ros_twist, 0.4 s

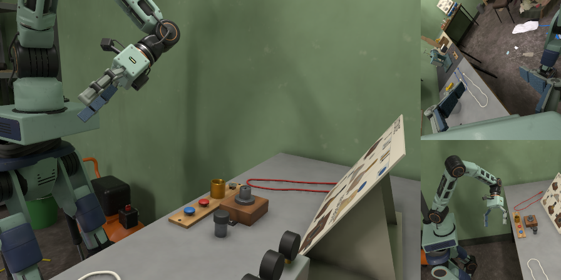R 358 -130 263, -24 -76 -61, -72 56 -41, 138. Camera 926 -613 389, -44 86 -25, 88 47 4

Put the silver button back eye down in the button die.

twist: {linear: {x: 0.014, y: 0.028, z: -0.012}, angular: {x: -0.02, y: 0.05, z: 0.17}}
gripper: {position: 0.097}
